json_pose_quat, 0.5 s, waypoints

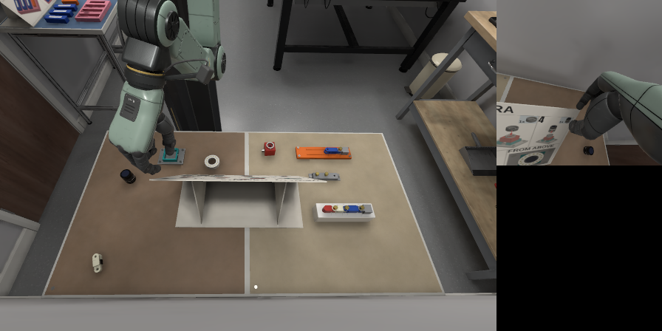R 303 -397 318, -2 6 -100, 20 -98 -6, 16, tips 19 32 149, 20 80 150, 8 53 90, -14 48 79. Base. Camera 610 -483 741, -31 40 -86, 77 64 2
{"arm": {"position": [0.303, -0.397, 0.318], "rotation": [0.032, -0.994, -0.103, 0.005], "gripper": 0.016, "thumb": [0.019, 0.032, 0.149], "index": [0.020, 0.080, 0.150], "middle": [0.008, 0.053, 0.090], "ring": [-0.014, 0.048, 0.079]}, "base": [0.000, 0.000, 0.000]}

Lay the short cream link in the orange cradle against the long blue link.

{"arm": {"position": [0.268, -0.514, 0.294], "rotation": [0.018, -0.999, 0.006, -0.047], "index": [0.020, 0.081, 0.150]}}
